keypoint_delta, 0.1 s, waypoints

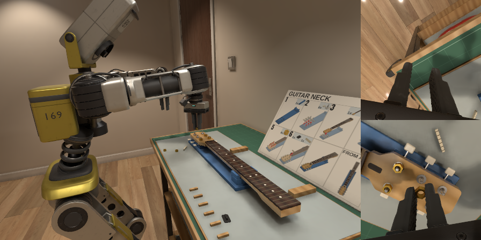R 60 289 943, 0 100 0, -86 1 51, 13. L -109 238 1205, 0 100 1, 88 0 -48, 25. Base. Camera 402, -2 26 97, 100 8 0

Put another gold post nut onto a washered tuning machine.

R499526500489499507511499493 L500500500500500500500500501 B500500500
